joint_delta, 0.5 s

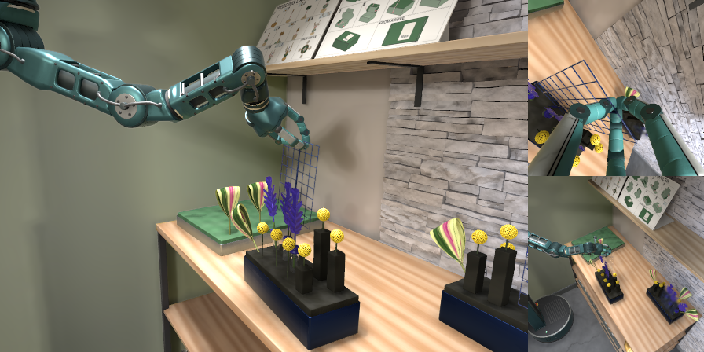R joints 45 62 53 47 -108 20, 653 -364 387, 81 -8 -57, 21 -88 43, 0, tips 0 -7 153, 7 4 154, -6 4 153. Torso joints 826. Base. Camera 111 -1055 489, 52 83 -21, 85 -53 1

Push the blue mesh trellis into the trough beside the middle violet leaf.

R492463520467529477500t500507496i491495495m508496496 B500500500
